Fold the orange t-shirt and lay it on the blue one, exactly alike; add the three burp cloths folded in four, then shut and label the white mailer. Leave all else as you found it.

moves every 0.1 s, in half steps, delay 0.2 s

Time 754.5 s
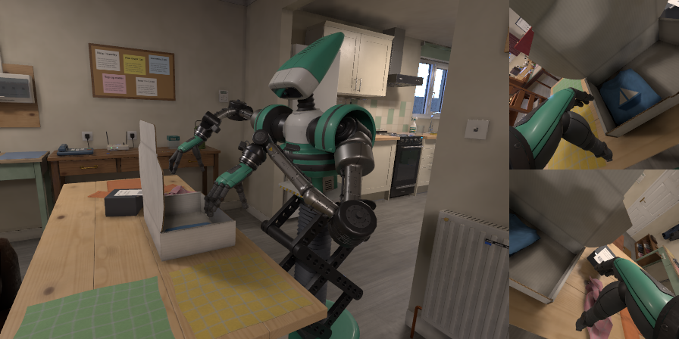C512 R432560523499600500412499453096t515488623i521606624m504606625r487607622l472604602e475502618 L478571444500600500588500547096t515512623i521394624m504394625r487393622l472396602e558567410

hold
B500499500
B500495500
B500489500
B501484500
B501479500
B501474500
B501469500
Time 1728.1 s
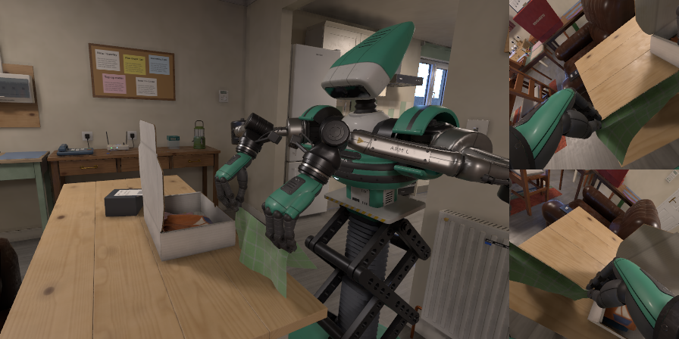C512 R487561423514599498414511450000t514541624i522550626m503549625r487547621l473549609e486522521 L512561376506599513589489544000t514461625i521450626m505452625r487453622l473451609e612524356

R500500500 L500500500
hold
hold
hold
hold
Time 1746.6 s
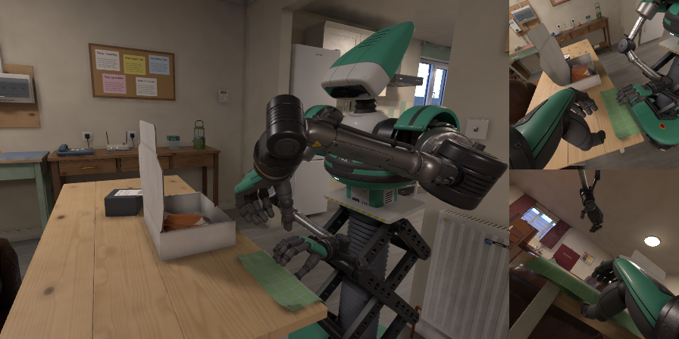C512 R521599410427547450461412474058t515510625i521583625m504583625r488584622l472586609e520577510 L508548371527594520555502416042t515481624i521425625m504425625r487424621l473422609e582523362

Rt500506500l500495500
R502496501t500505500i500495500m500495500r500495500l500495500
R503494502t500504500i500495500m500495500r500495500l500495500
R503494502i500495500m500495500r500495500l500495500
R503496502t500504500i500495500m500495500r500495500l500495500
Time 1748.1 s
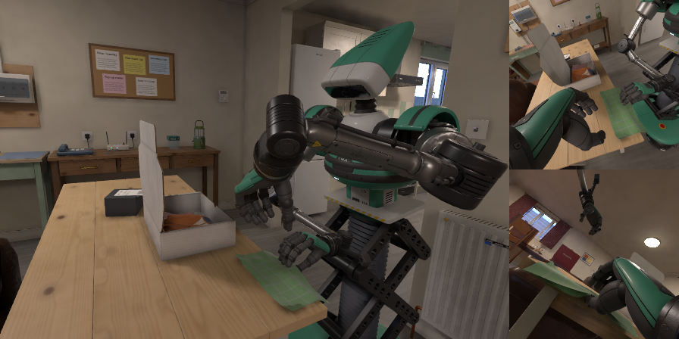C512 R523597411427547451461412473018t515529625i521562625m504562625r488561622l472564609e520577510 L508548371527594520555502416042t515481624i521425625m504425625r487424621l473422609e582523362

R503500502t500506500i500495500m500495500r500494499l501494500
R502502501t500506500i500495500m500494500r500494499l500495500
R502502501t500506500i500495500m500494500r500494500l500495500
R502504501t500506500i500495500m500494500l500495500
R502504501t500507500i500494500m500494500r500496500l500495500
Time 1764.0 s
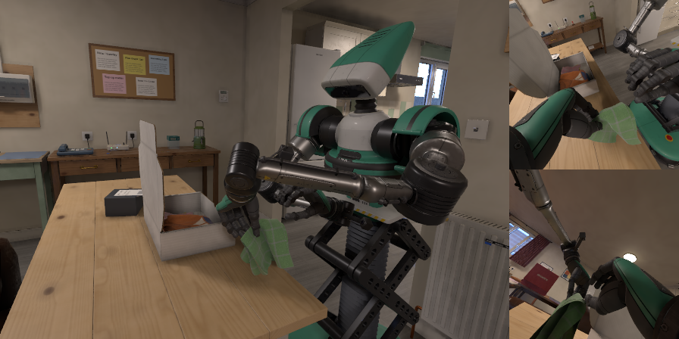C512 R519558411416525451479403488019t515530624i521564625m504564625r487564621l472566609e514572507 L497566398532593520550502413000t515464626i521449626m505450627r487452622l472451609e573533368

hold
hold
hold
hold
hold
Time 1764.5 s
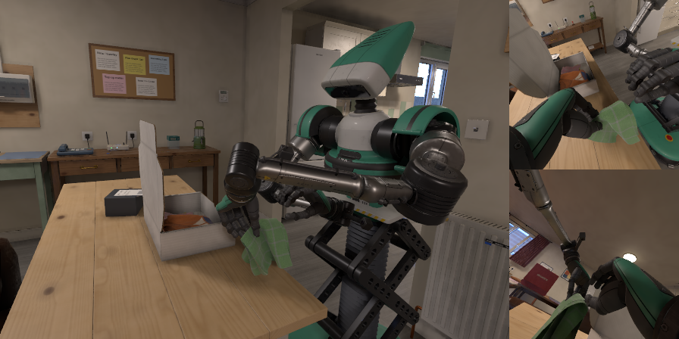C512 R519558411416525451479403488019t515530624i521564625m504564625r487564621l472566609e514572507 L497566398532593520550502413000t515464626i521449626m505450627r487452622l472451609e573533368

hold
hold
hold
hold
R489500514501500498500 L502494501500498500500
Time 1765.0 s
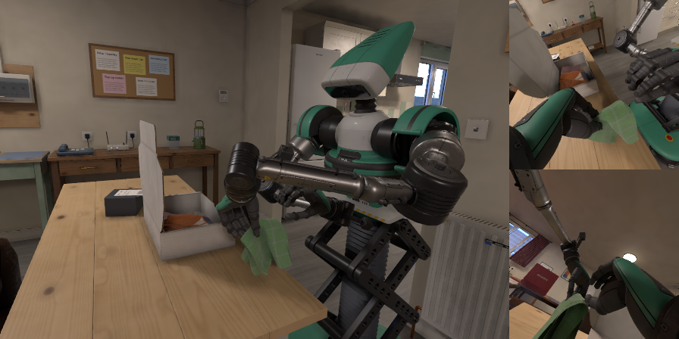C512 R519558410416525451479403488019t515530624i521564625m504564625r487564621l472566609e514572507 L497566398532593520550502413000t515464626i521449626m505450627r487452622l472451609e573533368

R478500529503500495500 L502488501499496502500
R473502537504500493500 L501484503498494503500
R473502537505500491500 L501484503498494503500
R470502538505500491500 L502484501498494503500e512488491
R468500537505500491500 L503486499498494503500
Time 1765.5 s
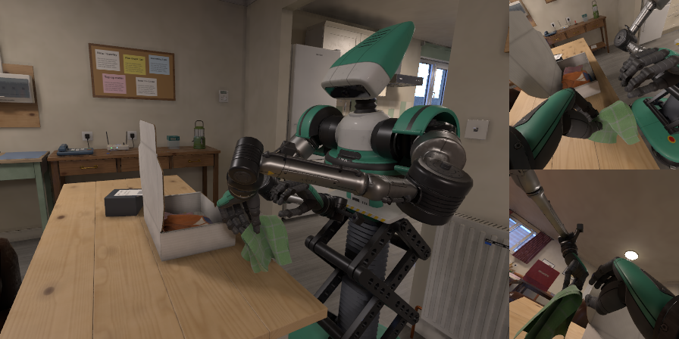C512 R514558417417529452475404486019t515530624i521564625m504564625r487564621l472566609e512572513 L497564399530593520553502415000t515464626i521449626m505450627r487452622l472451609e575532367

R466500538505500491500e478484545 L502484501498494503500
R464502539505500491500e478484548 L502484501498492503500
R463500538506502490500e483484548 L502484501496490502500
R462500536507502488500e486482546 L502484504496488502500
R460500534508502486500e486480546 L504484505496486502500
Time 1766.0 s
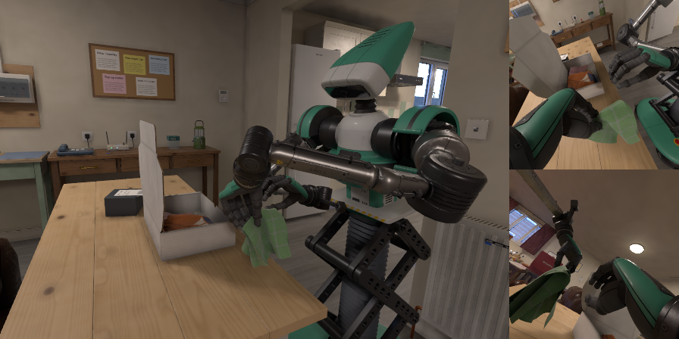C512 R506559426420538453468407481019t515530624i521564625m504564625r487564621l472566609e507569526 L497560399526595520557502418000t515464626i521449626m505450627r487452622l472451609e578530365

R457500532509502485500e486478546 L504484505495482501500
R454498530509504485500e487476544 L503484507495480501500
R452498529509504485500e488474542 L502484508493480503500
R450500528509504482500 L503484511493480503500
R448500527509502482500 L502484513495478501500
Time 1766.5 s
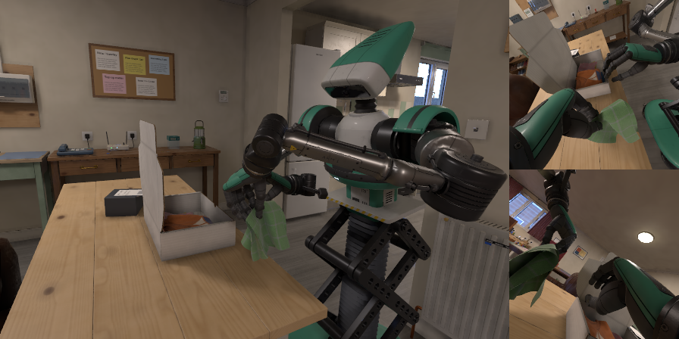C512 R494560436426553458454415474019t515530624i521564625m504564625r487564621l472566609e503563539 L498556400520596519570499429000t515464626i521449626m505450627r487453622l472451609e583528362

R446500528510502483500 L502484515493478500500
R444498527511504481500 L502484515492478502500
R445498525510504480500 L503486518493478503500
R445498525510504480500e490462532 L503486518495478501500
R447500526511504481500 L502486520493478500500
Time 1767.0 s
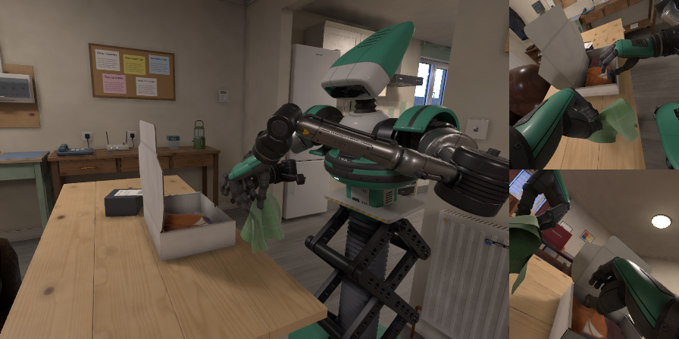C512 R481561444435567465440426469019t515530624i521564625m504564625r487564621l472566609e501555550 L498552403515598516582497443000t515464626i521449626m505450627r487453622l472451609e588526360

R448498527511502481500 L501486522492478502500
R452498529510502480500 L501488522492476502500
R455498531510504480500 L503490523492476502500
R461498533511504481500 L503492523493478503500
R467496536510502483500 L502492524495478501500
